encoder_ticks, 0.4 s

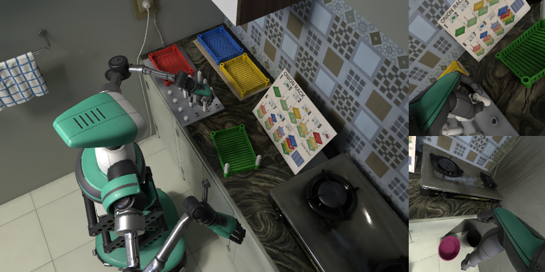R joints 122 106 -77 132 -101 100 -130, 340 -428 1143, 1 1 -100, 86 -51 0, 96, tips 15 -12 123, 21 106 124, 4 106 125, -13 107 122, -28 104 102. L joints 61 72 -52 122 59 -71 42, 494 256 979, 0 1 -100, -100 10 0, 13, tips 15 -33 124, 23 -61 125, 6 -62 125, -10 -40 60, -21 -40 54. Torso joints 254. Base. Camera 143 -824 2438, 17 52 -84, 95 -32 -1
3432,3249,1169,3548,900,3185,574,96,15,-12,123,21,106,124,4,106,125,-13,107,122,-28,104,102,2748,2869,1460,3438,2718,1237,2530,13,15,-33,124,23,-61,125,6,-62,125,-10,-40,60,-21,-40,54,254,0,0,2048

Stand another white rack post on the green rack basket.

3432,3249,1169,3548,900,3184,574,96,15,-12,123,21,106,124,4,106,125,-13,107,122,-28,104,102,2829,2619,1420,3250,2632,1154,2512,0,17,-49,119,22,-52,123,5,-54,122,-10,-41,57,-21,-41,52,254,0,0,2048
